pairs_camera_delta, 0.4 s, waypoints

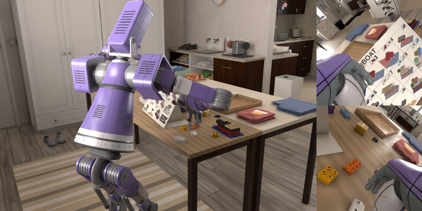R 211 121 1723, 3 95 30, 65 -24 72, 51, tips 15 14 124, 23 79 126, 6 80 125, -10 40 66. L -105 -226 2009, 3 95 30, -100 4 -2, 46, tips 15 -17 124, 23 -78 125, 6 -78 125, -10 -41 66. Base. Camera 1498, -3 -95 -30

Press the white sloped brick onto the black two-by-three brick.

R: position x=-2 y=+10 z=+4 rotation rx=+0.1 ry=-0.7 rz=-0.2 grip=-5 thumb thumb_x=+0 thumb_y=+2 thumb_z=+0 index index_x=+0 index_y=-2 index_z=+0 middle middle_x=+0 middle_y=-2 middle_z=+1 ring ring_x=+0 ring_y=+0 ring_z=+1 | L: position x=+0 y=+0 z=+0 grip=+1 thumb thumb_x=+0 thumb_y=+0 thumb_z=+0 index index_x=+0 index_y=+0 index_z=+0 ring ring_x=+0 ring_y=+0 ring_z=+0 | base forward=+0 left=+0 turn_left=+0.0
